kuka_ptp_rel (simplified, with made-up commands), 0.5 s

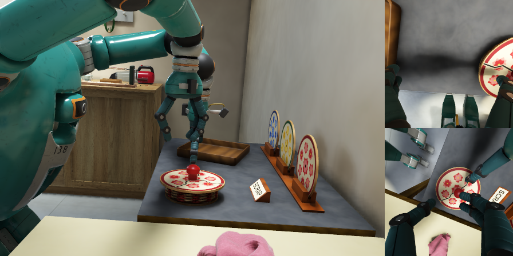R joints 135 53 -93 110 112 -77 50, 432 -47 150, -1 0 -100, 85 52 0, 45, tips 0 -34 145, 12 28 146, -12 28 146. L joints 120 56 -91 109 -81 79 -12, 463 102 71, 0 6 -100, 0 -100 -6, 126, tips 0 95 132, 12 -94 134, -12 -94 134. Torso joints 398. Base. Camera 486 -883 338, -3 98 -20, 100 5 6

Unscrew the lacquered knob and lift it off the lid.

R: PTP_REL {A1 -1.09, A2 -2.64, A3 -5.22, A4 -3.97, A5 -1.57, A6 4.50, A7 17.45}
R: GRIP(49.9)
R: SET_thumb({thumb_x 0.0, thumb_y -1.9, thumb_z 1.2})
R: SET_index({index_x 0.0, index_y 6.8, index_z 1.2})
R: SET_middle({middle_x 0.0, middle_y 6.8, middle_z 1.2})
L: PTP_REL {A1 0.08, A2 0.03, A3 0.04, A4 0.01, A5 0.04, A6 0.06, A7 0.00}
